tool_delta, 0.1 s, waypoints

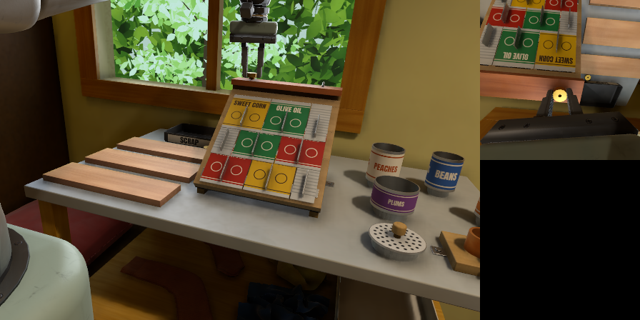R 36 76 860, 4 100 7, -99 3 15, 25. Base. Camera 326, 2 34 94, 100 -6 0

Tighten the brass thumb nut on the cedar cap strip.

R500499499498500508475 B501500500
